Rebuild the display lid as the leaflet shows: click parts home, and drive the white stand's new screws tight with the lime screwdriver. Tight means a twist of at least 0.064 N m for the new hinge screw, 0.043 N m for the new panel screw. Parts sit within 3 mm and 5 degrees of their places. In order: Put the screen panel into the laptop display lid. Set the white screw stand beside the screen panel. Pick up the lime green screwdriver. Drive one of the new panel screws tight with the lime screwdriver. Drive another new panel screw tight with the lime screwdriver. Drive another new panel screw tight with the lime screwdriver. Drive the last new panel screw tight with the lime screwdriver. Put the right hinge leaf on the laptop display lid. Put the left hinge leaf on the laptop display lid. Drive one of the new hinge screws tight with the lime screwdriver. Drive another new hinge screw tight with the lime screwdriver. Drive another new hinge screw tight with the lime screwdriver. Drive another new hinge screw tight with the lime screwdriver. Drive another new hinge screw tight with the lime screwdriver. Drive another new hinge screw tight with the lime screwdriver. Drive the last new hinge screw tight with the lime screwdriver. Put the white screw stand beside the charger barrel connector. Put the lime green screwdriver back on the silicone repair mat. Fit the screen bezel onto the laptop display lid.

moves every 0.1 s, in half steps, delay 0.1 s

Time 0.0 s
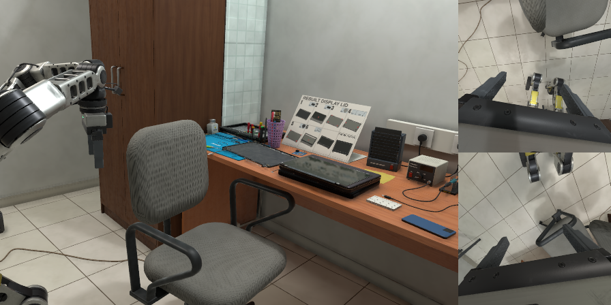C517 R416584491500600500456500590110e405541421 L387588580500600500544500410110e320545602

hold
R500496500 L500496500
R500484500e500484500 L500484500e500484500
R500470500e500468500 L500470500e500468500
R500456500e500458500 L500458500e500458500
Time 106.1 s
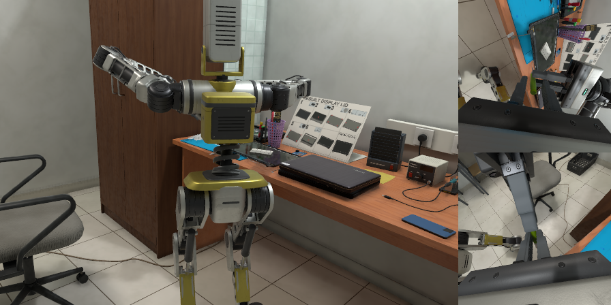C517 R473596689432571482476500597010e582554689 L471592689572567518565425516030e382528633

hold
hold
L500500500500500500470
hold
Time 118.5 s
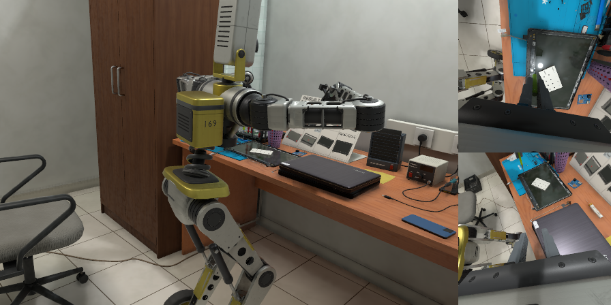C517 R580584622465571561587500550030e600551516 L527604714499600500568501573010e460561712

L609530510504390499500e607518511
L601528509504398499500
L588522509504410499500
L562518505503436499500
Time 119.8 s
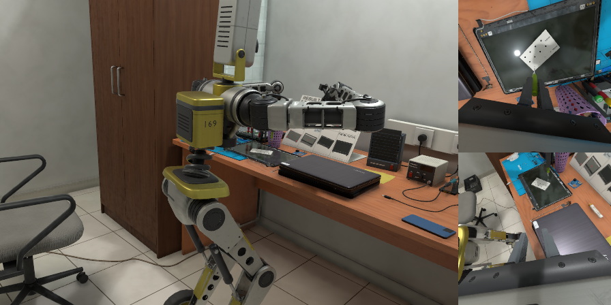C517 R580584622465571561587500550030e600551516 L557613717498600502465498594010e486566712

L500500500501418498500
L500500500503402499500
L500500500503392499500
L500500500503388499500
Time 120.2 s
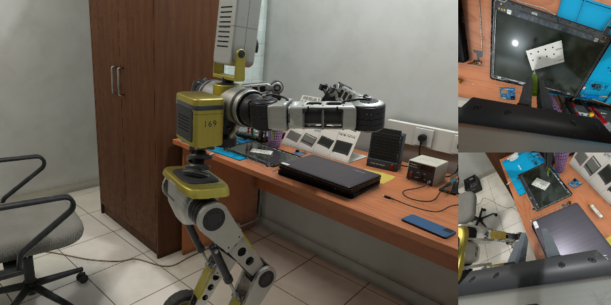C517 R580584622465571561587500550030e600551516 L557613717498600502416498555010e486567712

L500500500501388498500
L500498500501388498500
L500500500503388499500
L500500500503388499500
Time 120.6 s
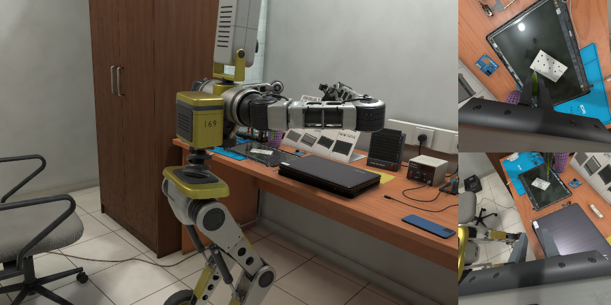C517 R580584622465571561587500550030e600551516 L557613717498600501403499474010e487569712

L500500500503388499500e500498500
L500500500503394499500
L500500500503406499500
L500500500501430498500
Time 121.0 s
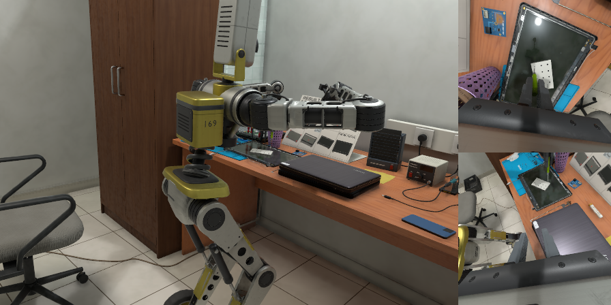C517 R580584622465571561587500550030e600551516 L557613717498600502451501413010e487569712

L500500500501456498500
L500500500500480500500
L500500500500494500500
hold
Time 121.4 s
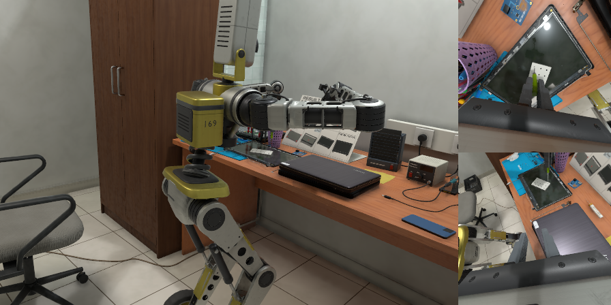C517 R580584622465571561587500550030e600551516 L557613717498600502477501403010e487569712

hold
hold
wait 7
L500504500
L500510500
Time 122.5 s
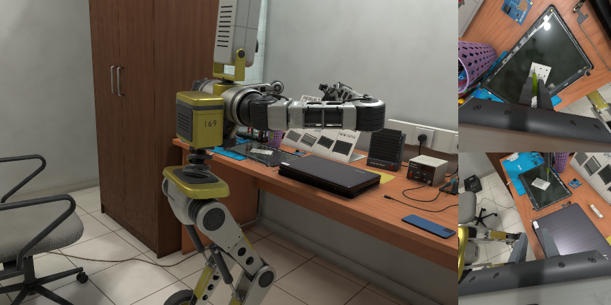C517 R580584622465571561587500550030e600551516 L557613717498600502477501403010e487569712

L501518503
L501524503
L502522501
L503518499
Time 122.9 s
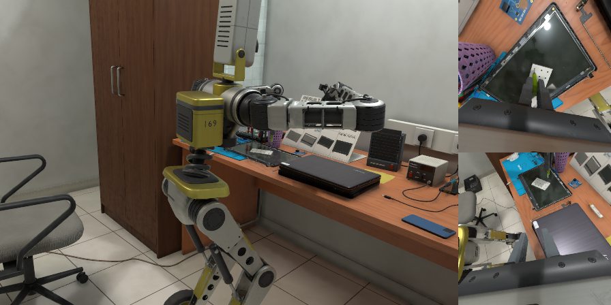C517 R580584622465571561587500550030e600551516 L557616717498600502477501403010e487571712

L502520501
L502522501
hold
hold
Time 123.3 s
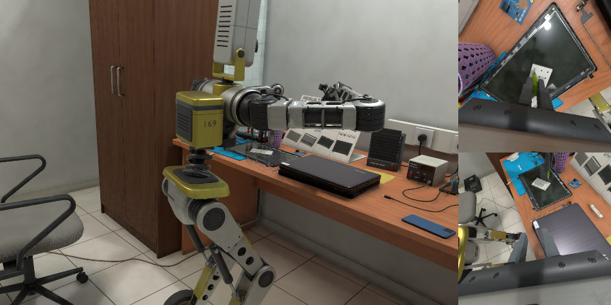C517 R579584622465571561587500550030e600551516 L558617717498600502478501403010e487571711

hold
L500508500
L498498499
L498494499
L498492499
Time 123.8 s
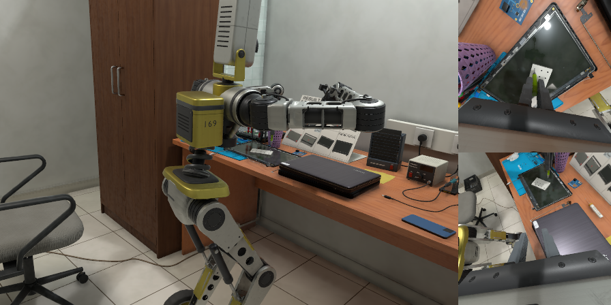C517 R580584622465571561587500550030e600551516 L557616717498600502477501403010e487571712

hold
hold
L504500508
L505500515
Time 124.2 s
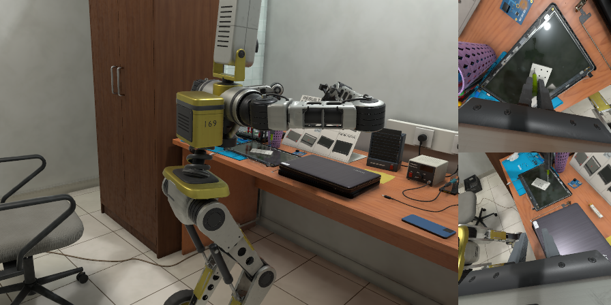C517 R580584622465571561587500550030e600551516 L557615717498600502477501403010e487570712

L506500519
L505502517
L502510511
L502516505
